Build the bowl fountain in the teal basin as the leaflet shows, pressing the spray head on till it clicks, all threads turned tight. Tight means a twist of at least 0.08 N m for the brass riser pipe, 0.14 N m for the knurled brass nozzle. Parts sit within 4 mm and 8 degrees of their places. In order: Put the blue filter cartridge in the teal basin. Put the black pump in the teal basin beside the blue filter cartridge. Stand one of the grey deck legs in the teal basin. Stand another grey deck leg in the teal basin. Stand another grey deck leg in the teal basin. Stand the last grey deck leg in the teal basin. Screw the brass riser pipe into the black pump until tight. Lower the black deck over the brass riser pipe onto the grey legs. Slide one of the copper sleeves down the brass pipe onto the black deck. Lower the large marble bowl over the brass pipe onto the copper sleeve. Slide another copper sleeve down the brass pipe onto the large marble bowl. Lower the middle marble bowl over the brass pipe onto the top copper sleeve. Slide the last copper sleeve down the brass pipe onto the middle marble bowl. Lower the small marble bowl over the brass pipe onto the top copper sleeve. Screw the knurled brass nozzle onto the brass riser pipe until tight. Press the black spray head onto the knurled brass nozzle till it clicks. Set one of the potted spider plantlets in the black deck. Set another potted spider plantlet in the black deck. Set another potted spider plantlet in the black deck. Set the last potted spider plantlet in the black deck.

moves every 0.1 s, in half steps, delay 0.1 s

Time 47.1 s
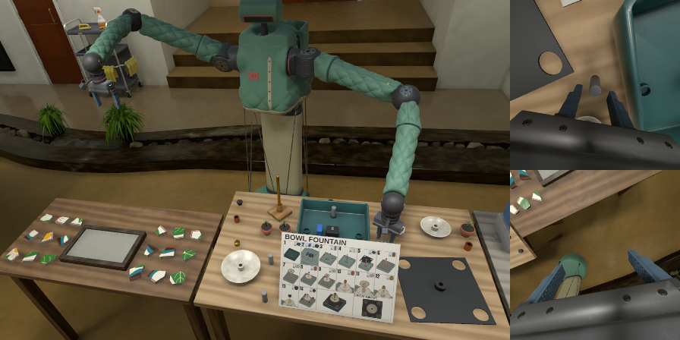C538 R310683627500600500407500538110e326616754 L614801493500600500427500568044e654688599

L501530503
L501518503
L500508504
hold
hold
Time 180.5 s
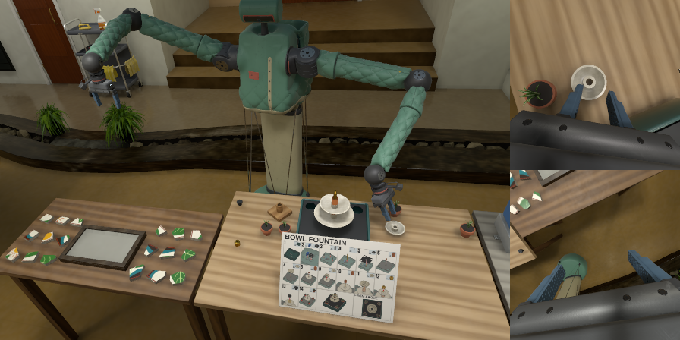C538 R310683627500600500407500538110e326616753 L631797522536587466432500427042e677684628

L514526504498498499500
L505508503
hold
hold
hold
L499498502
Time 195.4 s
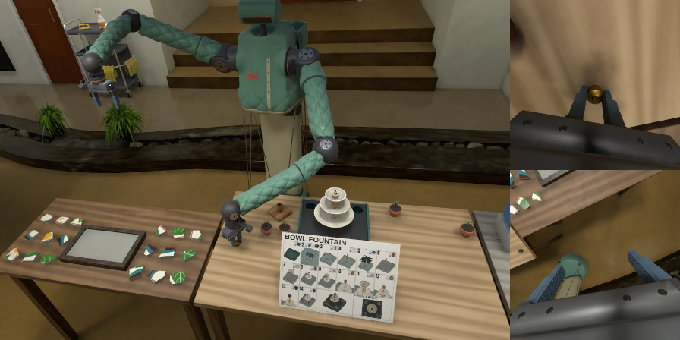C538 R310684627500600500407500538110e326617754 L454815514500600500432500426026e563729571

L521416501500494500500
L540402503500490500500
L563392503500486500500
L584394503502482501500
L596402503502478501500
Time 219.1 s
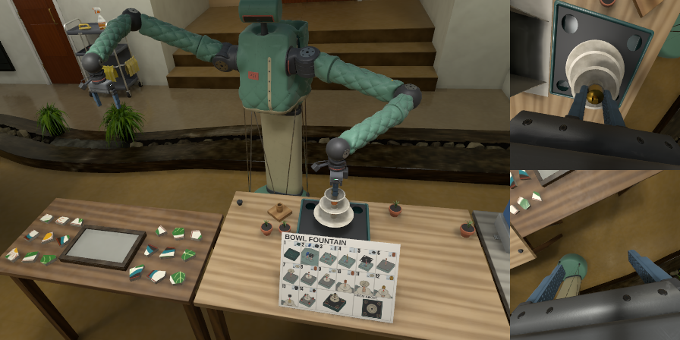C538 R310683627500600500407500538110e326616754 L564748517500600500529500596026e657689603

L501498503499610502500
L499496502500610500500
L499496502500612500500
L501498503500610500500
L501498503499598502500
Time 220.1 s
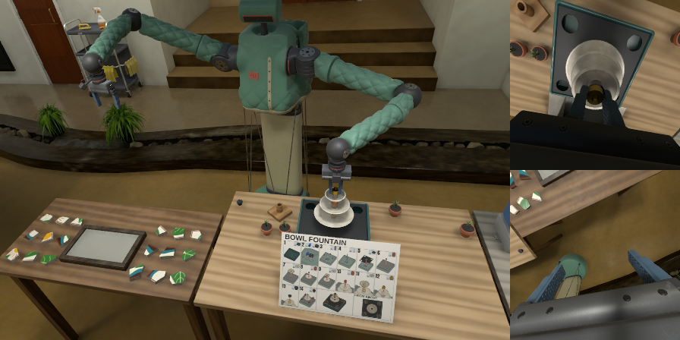C538 R310683627500600500407500538110e326616754 L564748517500600500598500481026e657688603

L501496503500500500513
hold
hold
hold
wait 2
L501478503
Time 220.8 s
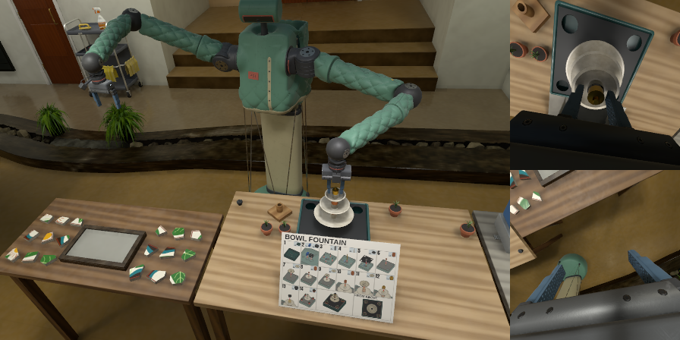C538 R310683627500600500407500538110e326616754 L564748517500600500598500481039e657688603

L499456502e489486487
L491438507e489486487
L479436516500498500500e483488481
L450460533e474498473
L420492548500496500515
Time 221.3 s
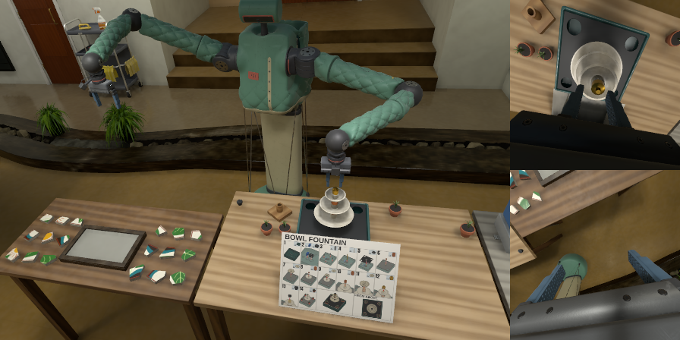C538 R310683627500600500407500538110e326616754 L562737518500600500598500481039e657685602

L404524557500496500500
L399540561500496500500
L399550561500494500500
L402552560502494501500
L403558561502494501500
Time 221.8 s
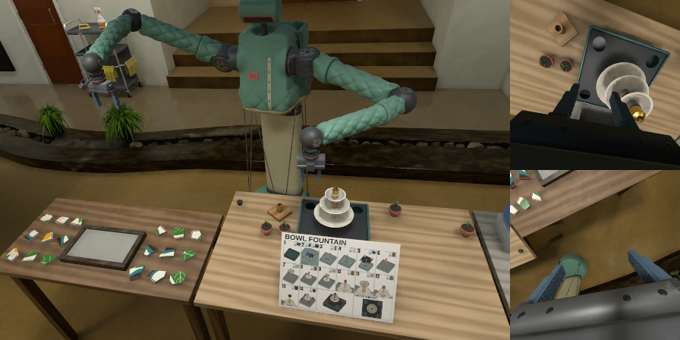C538 R310684627500600500407500538110e326616753 L538743532501600500599499485054e648689594

L404558560499494502500
L404560560499492502500e430538457
L403562559499492502500e426538456
L405562558500492500500
L405566558500494500500
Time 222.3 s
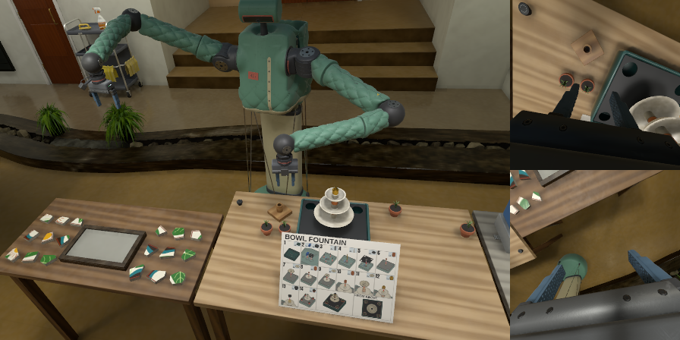C538 R310683627500600500407500538110e326616754 L512759547500600500600500492054e633698584

L408564557499494502500
L411566557499494502500
L411566557499494502500
L409568556502492501500
L412568555502494501500
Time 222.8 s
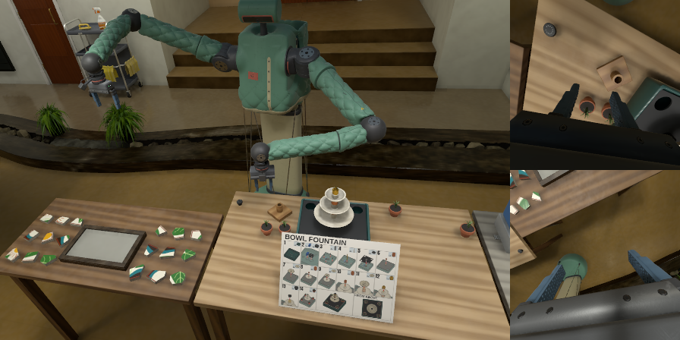C538 R310684627500600500407500538110e326616754 L487777562500600500600500498054e612712576

L412572555499494502500
L413572553499494502500
L419570550
L431560543499498502500
L447548534499498502500
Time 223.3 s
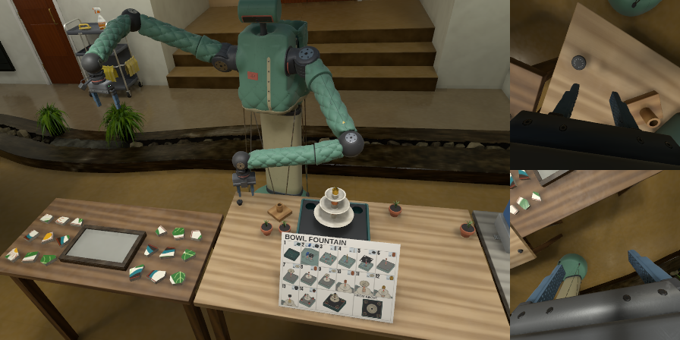C538 R310684627500600500407500538110e326616754 L464796576500600501600500503054e589727574

L465532524499498502500
L480520518
L493508508
hold
hold
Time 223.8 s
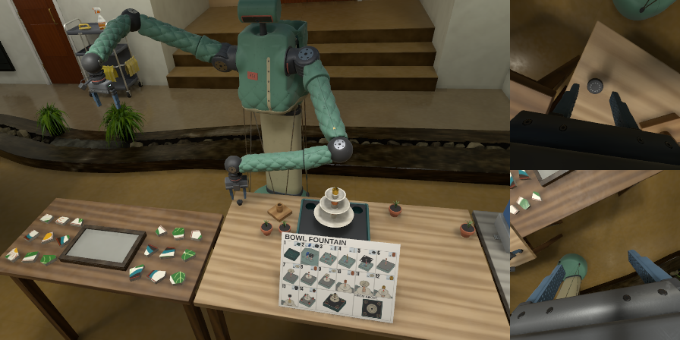C538 R310684627500600500407500538110e326616754 L455805582500600500600500504054e580733575

hold
hold
hold
L503496499
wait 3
L504514500
L504530500
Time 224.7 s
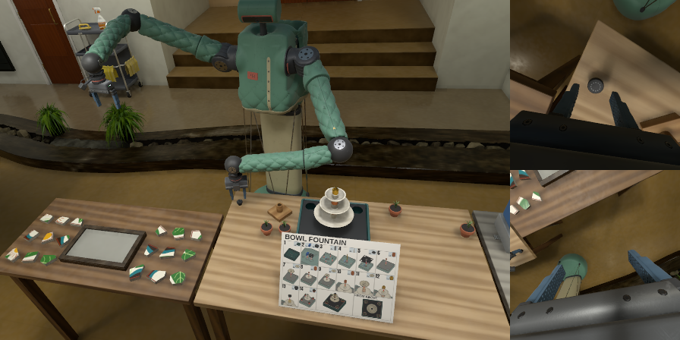C538 R310684627500600500407500538110e326616754 L455805581500600500600500504054e580733575

L503538502
L502534504500500500500
L503528502
L503518502
L503508502
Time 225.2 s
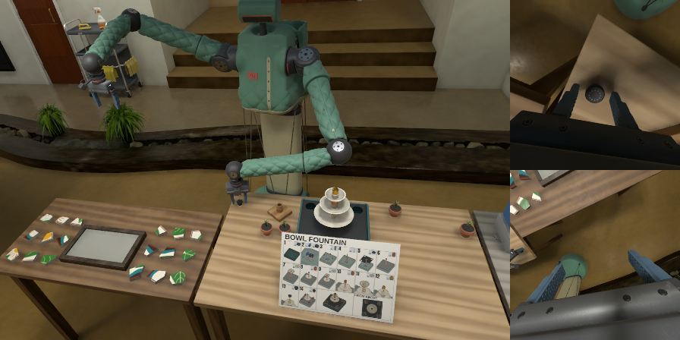C538 R310684627500600500407500538110e326616754 L455814581500600500600500504054e580736576

hold
L503498499
L502498501500500500470
hold
hold
hold
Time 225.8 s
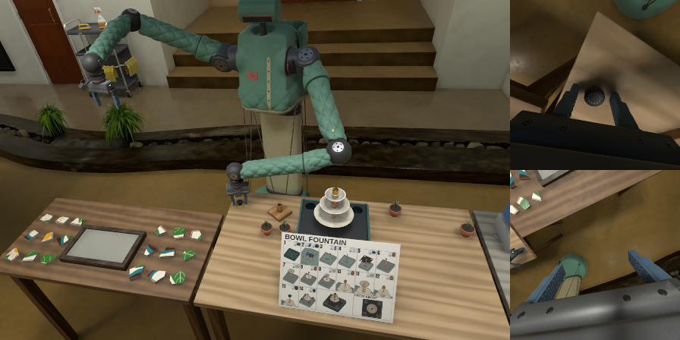C538 R310684627500600500407500538110e326616754 L455815581500600500600500504048e580737577

hold
hold
L502496501500500500491
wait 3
L503476499
L505450499500496500500
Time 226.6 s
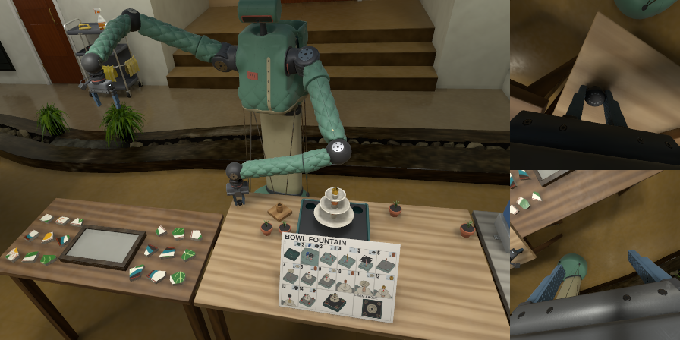C538 R310684627500600500407500538110e326616754 L455815581500600500600500504030e580737576

L520420489500486500500
L539400481500476500500
L560392468500466500500
L574398460500458500500
L587404451500450500500
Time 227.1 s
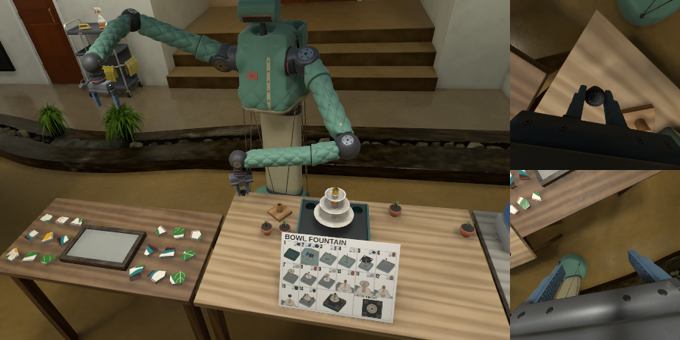C538 R310684627500600500407500538110e326616754 L464792576500600500597500524030e588728574

L591410449502446501500
L594418446503444499500
L598422444501440498500
L597428446500438500500
L604426443500434500500
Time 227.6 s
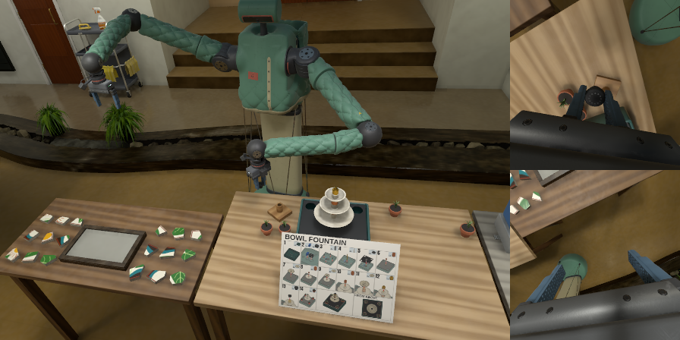C538 R310684627500600500407500538110e326616754 L488770562500600500573500568030e611717577

L606430442500434500500e573458527
L606436439500434500500e570454527
L608440438500434500500
L608442438501436498500
L607444440501438498500
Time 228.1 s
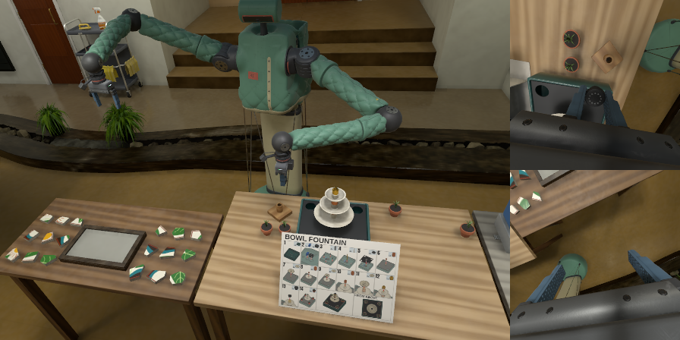C538 R310683627500600500407500538110e326616754 L515754546499600501521500598030e634705586

L609446437498438499500
L612448436498442499500
L611452438500448500500
L610456439500452500500
L607460440498458499500
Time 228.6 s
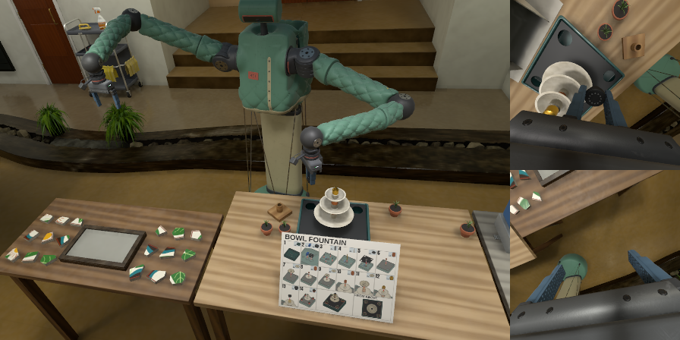C538 R310683627500600500407500538110e326616754 L543741529499600501469499595030e649696596

L595466449498466499500
L575474459500476500500
L554482471500484500500
L531488483500492500500
L516492493498496499500
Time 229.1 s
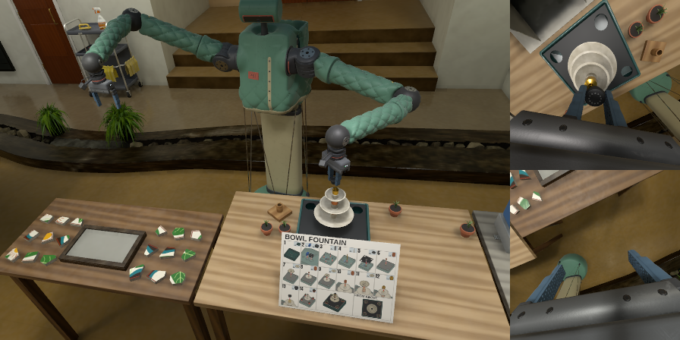C538 R310683627500600500407500538110e326616754 L563734518499600500447499585030e656692603

hold
hold
L501498503
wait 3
L498498503
hold
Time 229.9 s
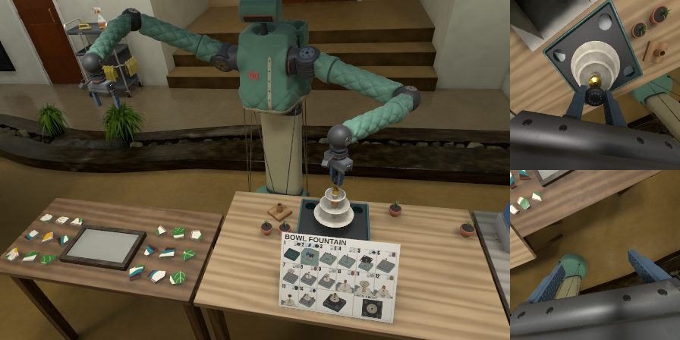C538 R310683627500600500407500538110e326616754 L564734517500600500447500585030e657691603

L501498503
hold
hold
L501510503e490500489
L502522504
L503524502
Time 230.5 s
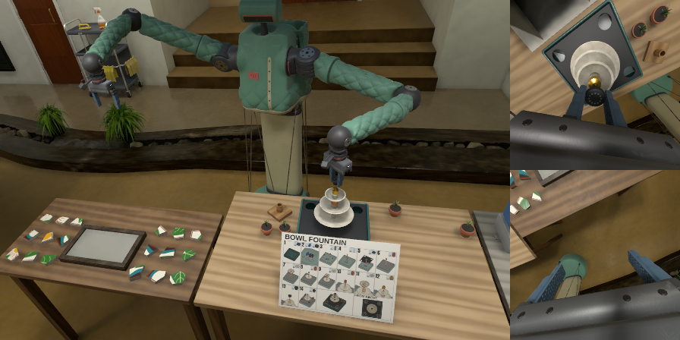C538 R310683627500600500407500538110e326616754 L564736517500600500447500585030e657691603

L502518501
L499516502
L501516503
L501514503
L501516503
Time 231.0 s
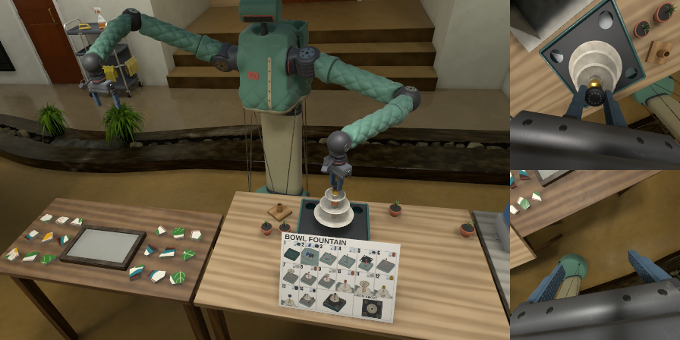C538 R310683627500600500407500538110e326616754 L564741517500600500447500585030e657692604

L501518503
L502520501
L502518501
hold
hold
L502506504
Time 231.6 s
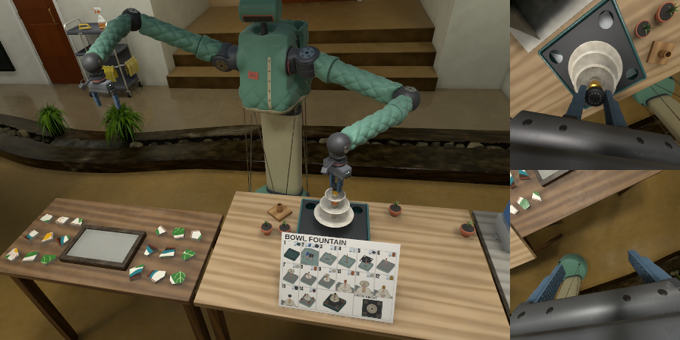C538 R310684627500600500407500538110e326616753 L564742517500600499447500585030e657692604

L502502504
L502496501
L502494501
L502492504
hold
hold
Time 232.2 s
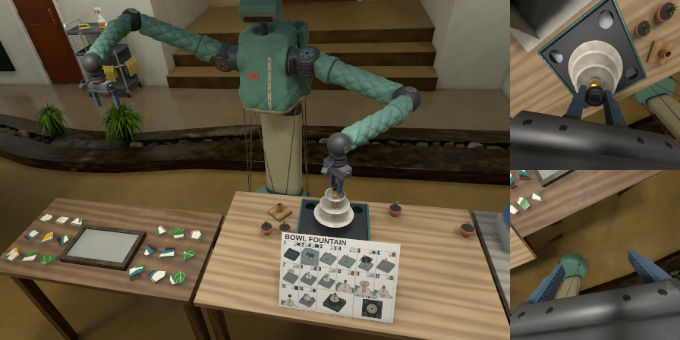C538 R310683627500600500407500538110e326616753 L564742517500600500447500585030e657692604

hold
L499494502
hold
hold
L501498503
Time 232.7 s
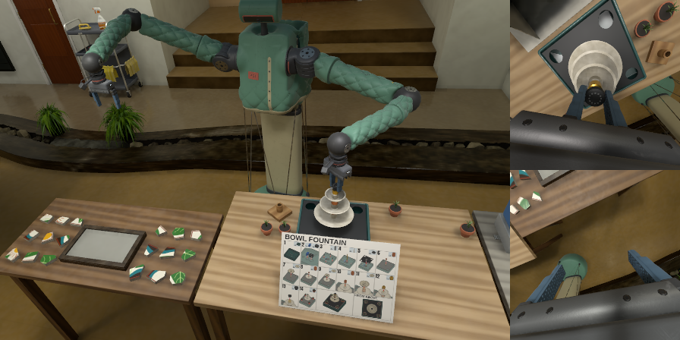C538 R310683627500600500407500538110e326616754 L564742517500600500447500585030e657692604

L501500503500500500514
hold
hold
hold
hold
hold
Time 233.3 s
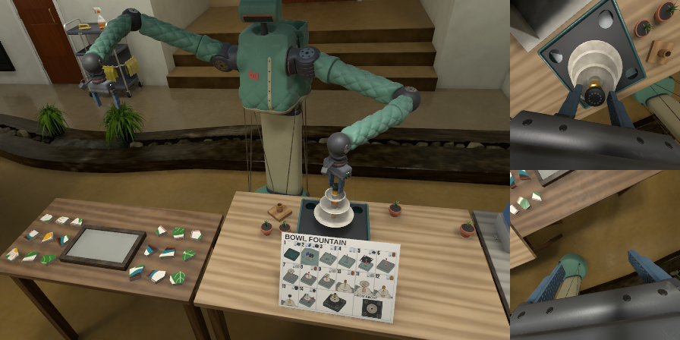C538 R310683627500600500407500538110e326616754 L564742517500600500447500585044e657692604

L501480503
L501458503
L492440505499500502500
L480438507498500503500
L455464513497500505500
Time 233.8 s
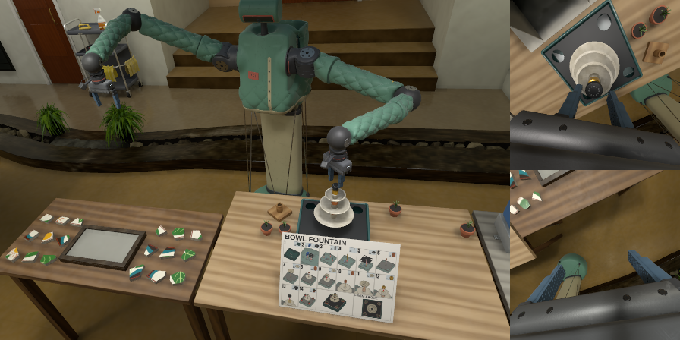C538 R310683627500600500407500538110e326616754 L563734517499600500447500585044e657691603

L433502516495500509536
L414544519494500510500
L404566520492500514500
L404578520488500516500
L407582520487500518500e472542484
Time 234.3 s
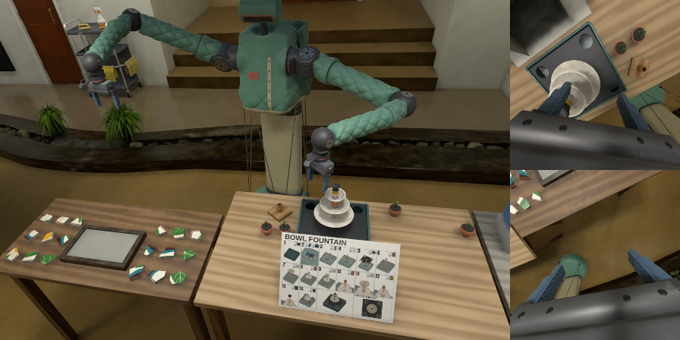C538 R310684627500600500407500538110e326616753 L543741521490599494446500584080e652695599

L412586520488500521500e471546485
L412586520488500521500e468546483
L414588519488500521500e467552485
L415586517486500520500e463560488
L417592518487500518500e459568490
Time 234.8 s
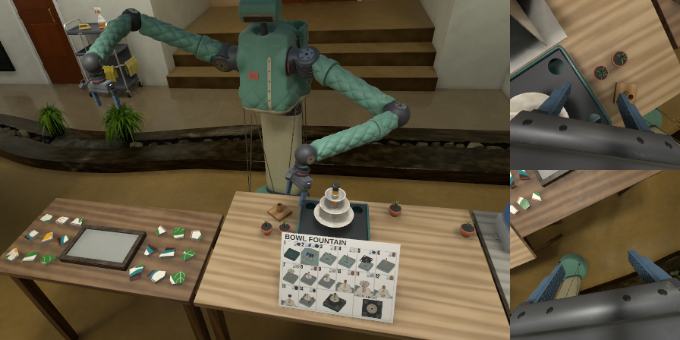C538 R310683627500600500407500538110e326616754 L519764526473595484446500584080e646706596

L420592518489500519500e457568491
L425590516490500517500e457564491
L430588517489500514500e452564490
L442574512491500511500
L459560511495500509500
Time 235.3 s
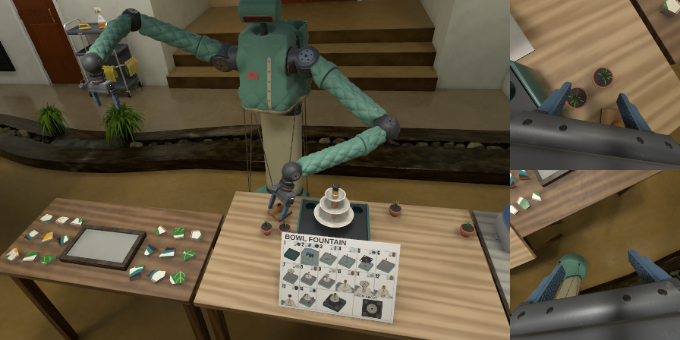C538 R310684627500600500407500538110e326616754 L499787530461589475446500584080e637722594

L473542507
L485524505498498503500
L494512503
hold
hold
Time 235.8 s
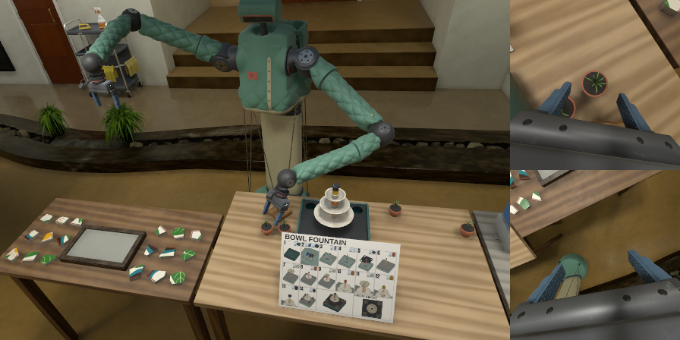C538 R310684627500600500407500538110e326616754 L493796531458587473446500584080e632729595

hold
hold
hold
L504496500
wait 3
L495514497
L486532492
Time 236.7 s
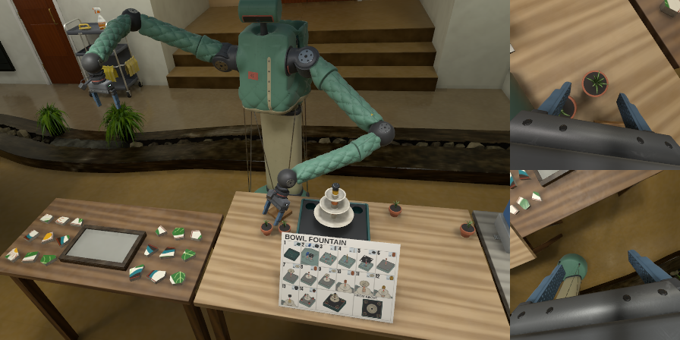C538 R310684627500600500407500538110e326616754 L493796531458587473446500584080e632729595

L480540491
L481540489
L486530492
L491520495
L498508499
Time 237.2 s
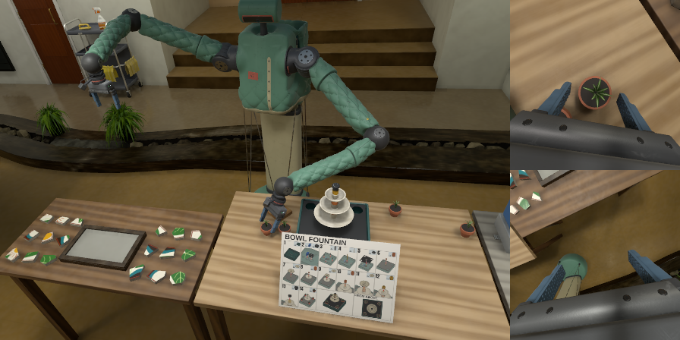C538 R310684627500600500407500538110e326616754 L489805528458587474446499584080e626735594

hold
L502498501
L503496499498502499472
hold
L502498501500500500500
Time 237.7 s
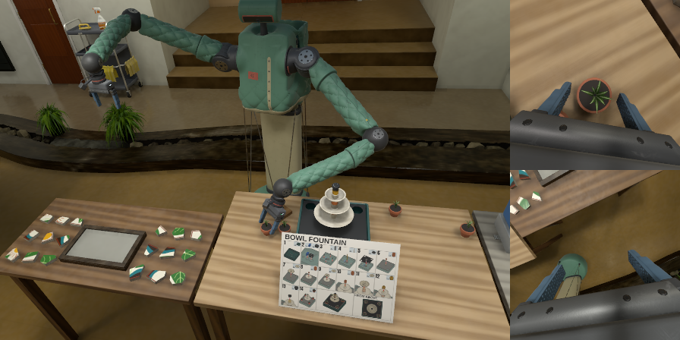C538 R310683627500600500407500538110e326616754 L488807528458587473446500584080e625735593

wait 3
L503498502500500500495
hold
L502498501
L502498501
hold
L502494501
L502478501
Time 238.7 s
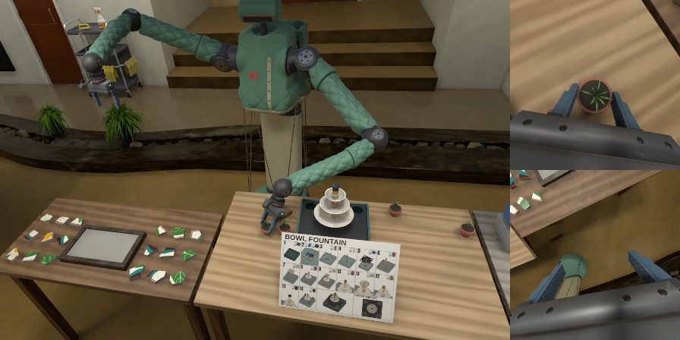C538 R310684627500600500407500538110e326616754 L488807528458587473446500584056e625735593

L505456499500496500500e497484489
L514424492500480500500e503476488
L524400484500462500500e504474489
L536392475500444500500
L548398466500434500500
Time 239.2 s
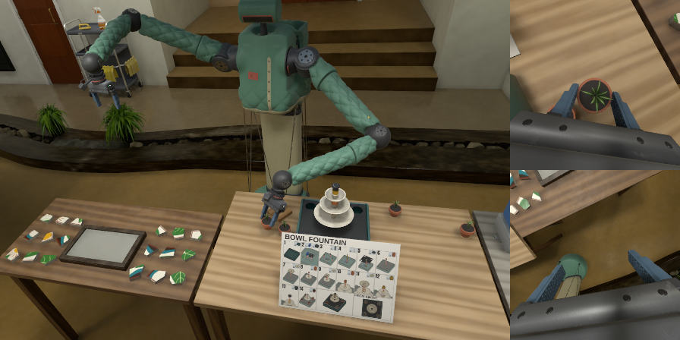C538 R310684627500600500407500538110e326616754 L490793526462587468435500576056e628730592

L558412457500428500500
L566424451500426500500
L574442446500426500500
L581458446500426500500
L588478441499424497500e480498486
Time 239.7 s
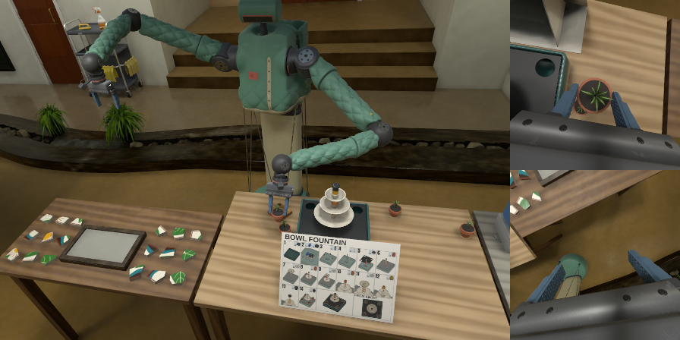C538 R310684627500600500407500538110e326616754 L505772515488587452403500523056e628727591

L591498440499426497500
L587526442500432500500
L582548448500436500500
L563556460498452499500
L546558474499466497500
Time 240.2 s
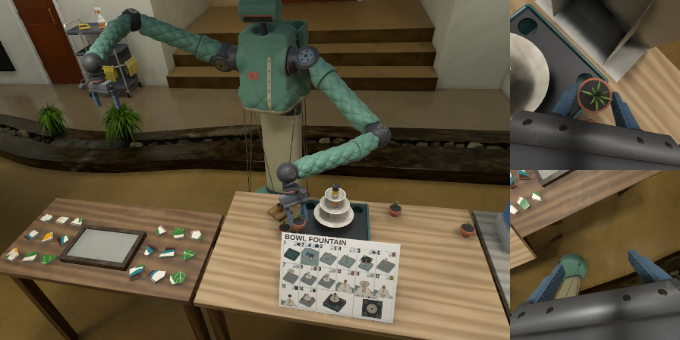C538 R310684627500600500407500538110e326616754 L527774500519587455408500461056e625728590

L528554488501482498500
L512550495500492500500
L504544500
L503538502
L503530502
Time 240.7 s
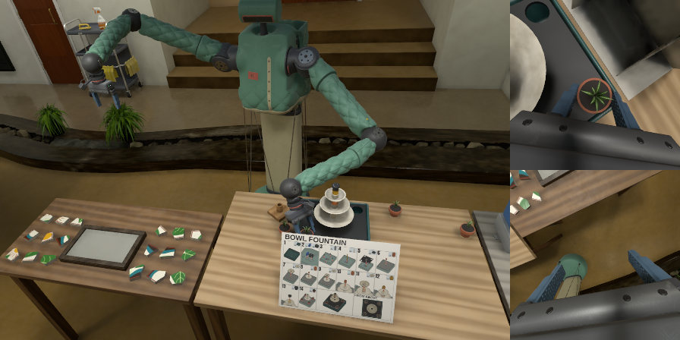C538 R310684627500600500407500538110e326616754 L533788496527587458415501447056e622734591

L502524501
L502518501
L502514501
hold
hold
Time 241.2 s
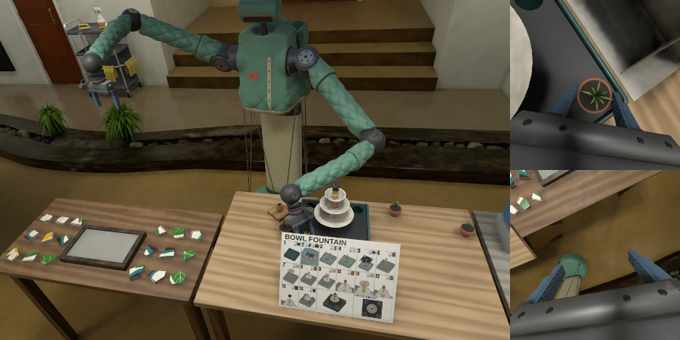C538 R310684627500600500407500538110e326616754 L533795496527587458415501447056e621736592

hold
L503498502500500500511
hold
hold
L502498501
hold
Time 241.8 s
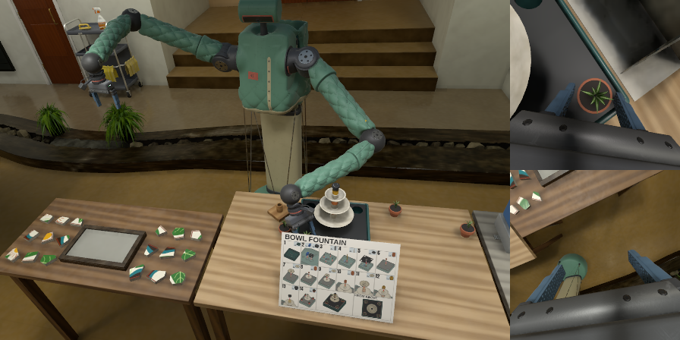C538 R310684627500600500407500538110e326616754 L533795496527587458415501447067e621736592

hold
L497480510
L491460520
L482440531502500501500
L474434545505500503513
L458448563510500506500
